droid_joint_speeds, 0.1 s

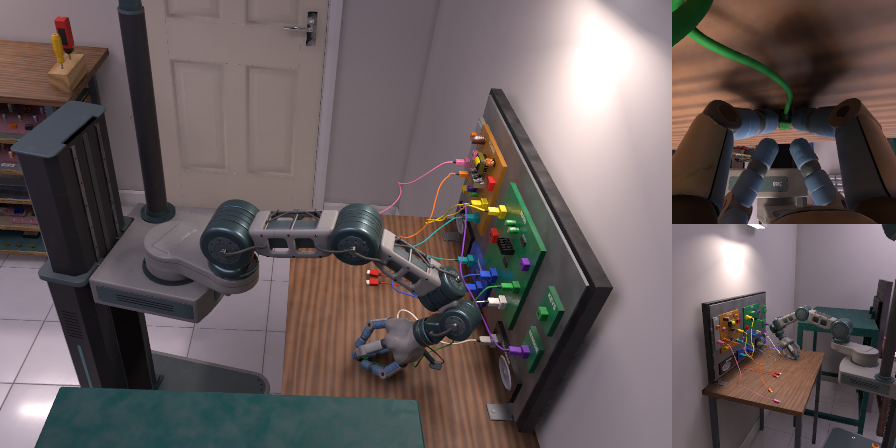R joints 17 -17 68 59 30 97 109, 535 -71 27, -69 7 -72, -57 -65 50, 23, tips 0 -20 157, 22 0 157, 0 22 158, -22 0 158. Torso joints 581. Base. Camera 528 -918 1068, -9 78 -62, 98 18 9

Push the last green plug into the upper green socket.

[-0.01, 0.01, 0.04, -0.05, -0.01, 0.01, 0.02, 0.90, 0.000, 0.043, -0.014, -0.044, 0.000, -0.025, 0.000, -0.052, -0.030, 0.052, 0.000, -0.030, 0.000, 0.000, 0.000, 0.00]
